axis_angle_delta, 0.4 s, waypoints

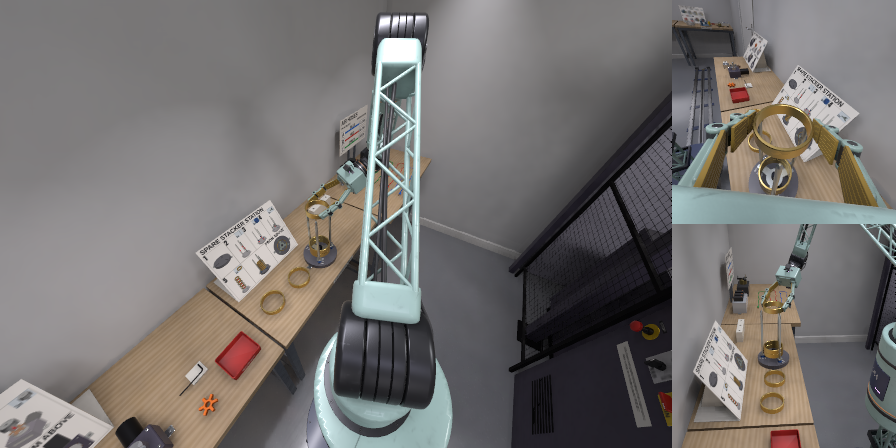R 513 -466 342, 42 75 -50, 87 -49 0, 108. Camera 25 141 987, 39 -60 -70, -84 -54 0

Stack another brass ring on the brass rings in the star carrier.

position: 0.0 0.0 -14.5; rotation: 0.73 -0.33 -0.59 0.2; gripper: 9.7
